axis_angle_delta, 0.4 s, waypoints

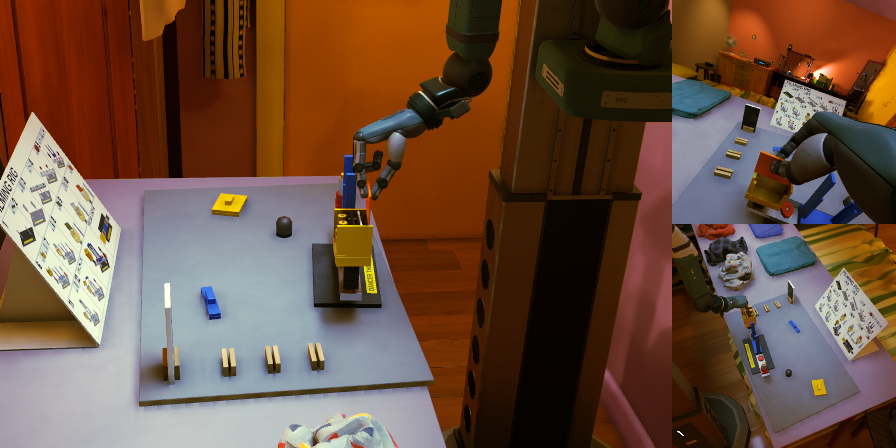R 200 -425 243, 38 -20 -90, -18 -97 14, 0, tips 16 40 124, 17 53 125, 6 45 62. Base. Camera 1538 -638 885, -88 11 -46, 10 99 4

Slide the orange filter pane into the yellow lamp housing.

position: -0.1 0.0 -0.7; rotation: -0.40 0.72 0.57 0.2; thumb: 0.2 1.2 -0.4; index: 0.1 -0.9 -0.3; middle: 0.0 0.0 0.0
base: 0.0 0.0 0.0
